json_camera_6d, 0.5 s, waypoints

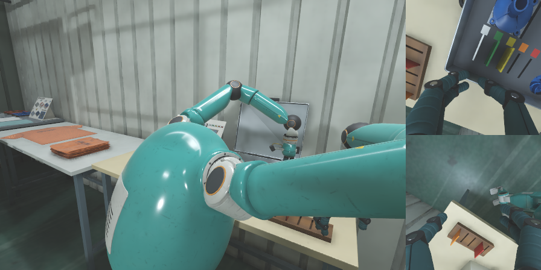R 360 233 553, -2 97 25, -99 1 -11, 96, tips 0 -57 146, 12 56 147, -12 56 147. L 374 178 971, -5 98 20, 22 -18 96, 14, tips 0 16 145, 12 -15 147, -12 -15 146. Base. Camera 511, 1 -97 -25
{"right": {"position": [0.360, 0.233, 0.553], "rotation": [0.109, 0.246, -0.963, -0.994, 0.010, -0.110], "gripper": 0.096, "thumb": [0.000, -0.057, 0.146], "index": [0.012, 0.056, 0.147], "middle": [-0.012, 0.056, 0.147]}, "left": {"position": [0.374, 0.178, 0.971], "rotation": [-0.975, -0.088, 0.204, 0.217, -0.181, 0.959], "gripper": 0.014, "thumb": [0.000, 0.016, 0.145], "index": [0.012, -0.015, 0.147], "middle": [-0.012, -0.015, 0.146]}, "base": [0.000, 0.000, 0.000]}

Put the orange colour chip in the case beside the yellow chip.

{"right": {"position": [0.360, 0.233, 0.552], "rotation": [0.109, 0.247, -0.963, -0.994, 0.011, -0.110], "gripper": 0.096, "thumb": [0.000, -0.058, 0.146], "index": [0.012, 0.057, 0.146], "middle": [-0.012, 0.056, 0.146]}, "left": {"position": [0.399, 0.209, 0.852], "rotation": [-0.936, 0.053, -0.349, -0.352, -0.202, 0.914], "gripper": 0.014, "thumb": [0.000, 0.016, 0.145], "index": [0.012, -0.016, 0.147], "middle": [-0.012, -0.015, 0.146]}, "base": [0.000, 0.000, 0.000]}
